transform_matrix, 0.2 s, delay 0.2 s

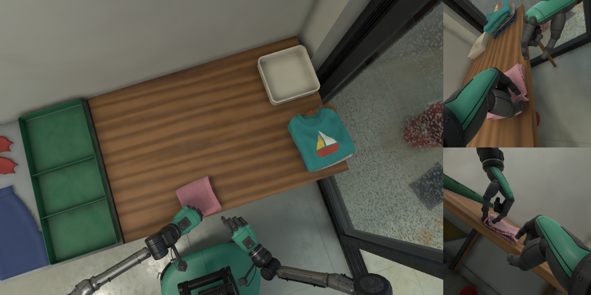R 371 -181 20, 66 31 -69, 66 21 72, 23, tips 15 21 124, 15 73 125, 7 44 74, -10 41 66, -21 39 60. L 425 -73 29, 9 -5 -99, -32 95 -8, 4, tips 16 -33 124, 16 -62 125, 7 -44 74, -10 -41 66, -21 -39 60. Base. Camera 465 -191 1164, 16 -5 -99, -32 -95 0
right matrix: -0.370 0.658 0.656 0.371 0.927 0.213 0.308 -0.181 0.063 0.722 -0.689 0.020; gripper: 0.023; thumb: 0.015 0.021 0.124; index: 0.015 0.073 0.125; middle: 0.007 0.044 0.074; ring: -0.010 0.041 0.066; little: -0.021 0.039 0.060
left matrix: -0.944 -0.315 0.094 0.425 -0.321 0.946 -0.051 -0.073 -0.073 -0.078 -0.994 0.029; gripper: 0.004; thumb: 0.016 -0.033 0.124; index: 0.016 -0.062 0.125; middle: 0.007 -0.044 0.074; ring: -0.010 -0.041 0.066; little: -0.021 -0.039 0.060
base: 0.000 0.000 0.000

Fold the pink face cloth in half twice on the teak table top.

right matrix: -0.370 0.658 0.656 0.371 0.927 0.214 0.308 -0.180 0.063 0.722 -0.689 0.020; thumb: 0.015 0.020 0.124; middle: 0.007 0.044 0.075; ring: -0.010 0.041 0.065
left matrix: -0.945 -0.316 0.090 0.426 -0.320 0.947 -0.038 -0.075 -0.073 -0.065 -0.995 0.030; gripper: 0.000; thumb: 0.015 -0.040 0.124; index: 0.016 -0.055 0.125; middle: 0.006 -0.044 0.074
